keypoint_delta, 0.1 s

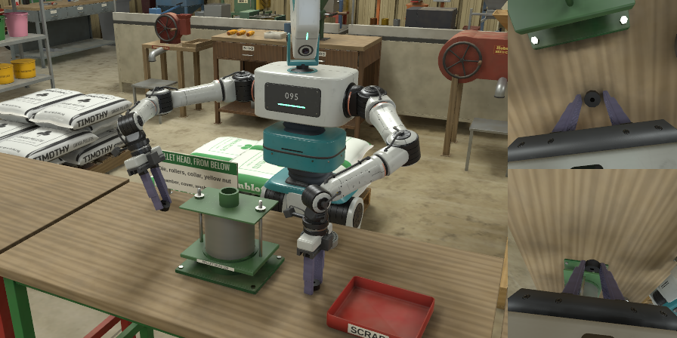R -285 729 1563, 34 92 -17, 45 0 89, 34. L 157 864 1320, 0 100 1, 49 -1 87, 52. Base. Camera 879, 0 37 93, 100 1 0

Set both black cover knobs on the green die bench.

R480535516530482496508482433 L500500500500500500500500500 B500500500
